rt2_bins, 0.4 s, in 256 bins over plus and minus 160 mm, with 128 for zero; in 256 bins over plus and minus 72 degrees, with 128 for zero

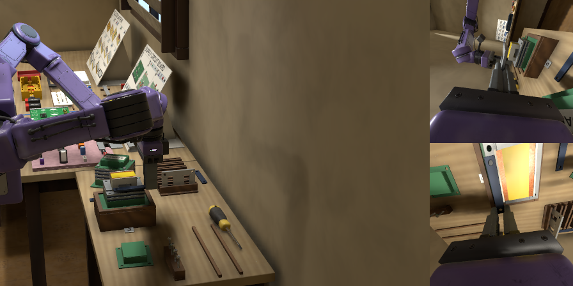R 445 -23 880, 0 0 -100, 1 100 0, 15. L 385 174 928, -1 -100 0, 0 0 -100, 5. Base. Camera 120 -1618 1591, 28 90 -35, 96 -29 2

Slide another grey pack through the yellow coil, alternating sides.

0 128 128 126 128 128 128 185 128 128 128 128 128 128 255 128 128 128
